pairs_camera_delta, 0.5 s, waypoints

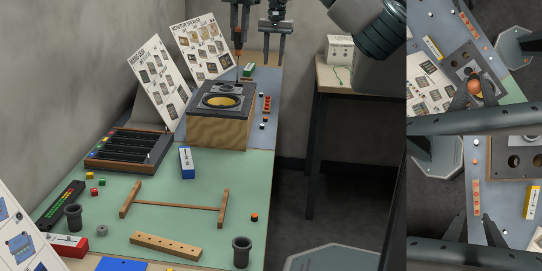R 277 -292 1793, -1 91 42, -94 -16 31, 46. L 123 -337 1564, -1 91 42, 79 27 -56, 29. Base. Camera 1451, 1 -91 -42

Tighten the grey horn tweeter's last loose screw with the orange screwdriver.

R: position x=+0 y=+1 z=-1 | L: position x=+11 y=+10 z=+3 rotation rx=+0.4 ry=-14.9 rz=-6.8 grip=-29 | base forward=+0 left=+0 turn_left=+0.0
